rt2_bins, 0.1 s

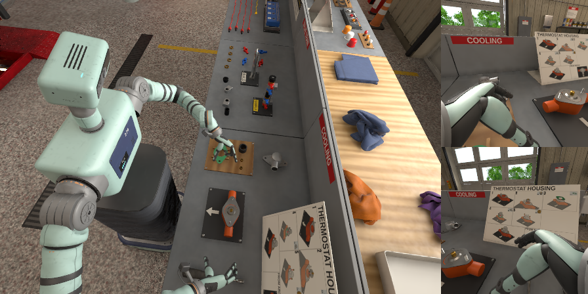R 470 -293 955, 7 70 -71, 100 -10 0, 81, tips 13 -10 103, 18 89 104, 3 90 105. L 444 120 926, 4 -71 -70, -100 -8 3, 61, tips 13 11 103, 13 -89 104, 5 -37 62. Base. Camera 449 -365 1758, -4 55 -83, 99 12 4

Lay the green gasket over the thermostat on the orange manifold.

0 128 128 128 128 128 128 0 128 128 128 128 128 128 128 128 128 124 146 127 130 128 125 63 128 128 128 128 128 128 128 128 128 128 128 128
